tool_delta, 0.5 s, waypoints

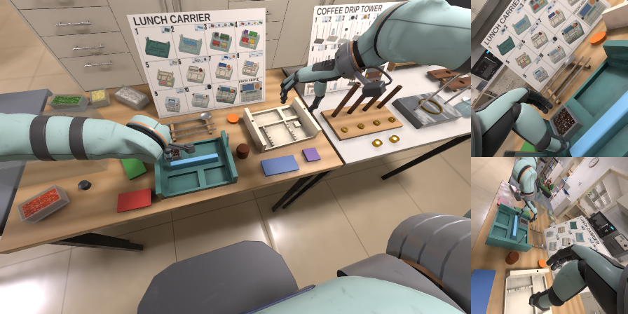R 172 295 331, 0 100 0, -90 0 44, 56, tips 12 5 105, 18 73 106, 3 73 105. L -170 450 286, -4 100 0, 26 0 -97, 56, tips 13 -4 104, 18 -72 105, 3 -72 105. Base. Camera 507, 5 86 50, 100 -6 0

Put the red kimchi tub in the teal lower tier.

R500500500500500500499t500500500i499500500m500500500 L419550449503500485508t500502500i500495500m500495500 B500500500
